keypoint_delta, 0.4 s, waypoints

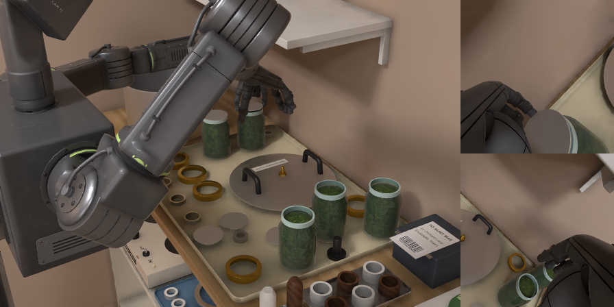R 48 527 1114, 0 100 0, 86 0 51, 81, tips 13 -10 103, 18 89 104, 3 90 105, -11 90 102, -24 88 86. L 34 702 1533, -3 100 -2, -93 -3 -36, 44, tips 12 0 104, 12 -78 105, 5 -37 56, -8 -35 50, -18 -34 46. Base. Camera 832, -2 49 87, 100 3 0

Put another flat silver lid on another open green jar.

R500500500500500500500500500 L517517340488501524515500482t500506500i500494500m500500506r500500504l500500502
